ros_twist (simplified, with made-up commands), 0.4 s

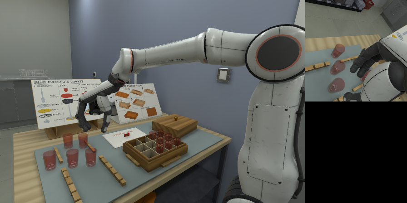R 573 173 1026, -2 -1 -100, 79 61 -2, 49, tips 21 31 177, 34 101 178, 9 102 178, -14 57 94, -30 55 84. Base. Camera 4 405 1278, 71 -66 -23, -67 -74 6

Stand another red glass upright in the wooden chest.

twist: {linear: {x: 0.110, y: 0.202, z: -0.004}, angular: {x: 0.00, y: -0.01, z: -0.10}}
gripper: {position: 0.049}
thumb: {thumb_x: 0.000, thumb_y: 0.000, thumb_z: 0.000}
index: {index_x: 0.000, index_y: 0.000, index_z: 0.000}
middle: {middle_x: 0.000, middle_y: 0.000, middle_z: 0.000}
ring: {ring_x: 0.000, ring_y: 0.000, ring_z: 0.000}
little: {little_x: 0.000, little_y: 0.000, little_z: 0.000}
cmd_vel: {linear: {x: 0.000, y: 0.000}, angular: {z: 0.000}}
